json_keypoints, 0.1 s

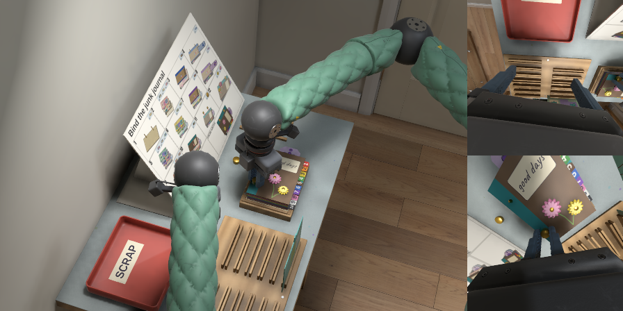R 724 -57 61, 0 0 -100, -93 38 0, 17. L 730 207 164, 0 0 -100, 0 -100 0, 110. Base. Camera 275 971 1524, 28 -56 -78, -88 -48 3
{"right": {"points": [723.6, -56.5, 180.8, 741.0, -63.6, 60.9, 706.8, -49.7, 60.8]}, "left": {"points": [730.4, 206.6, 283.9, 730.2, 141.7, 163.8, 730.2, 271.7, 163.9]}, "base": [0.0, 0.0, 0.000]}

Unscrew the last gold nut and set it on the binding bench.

{"right": {"points": [723.9, -56.6, 180.5, 734.4, -55.8, 60.5, 714.0, -57.7, 60.5]}, "left": {"points": [730.5, 206.9, 283.6, 730.3, 142.0, 163.6, 730.3, 272.0, 163.6]}}
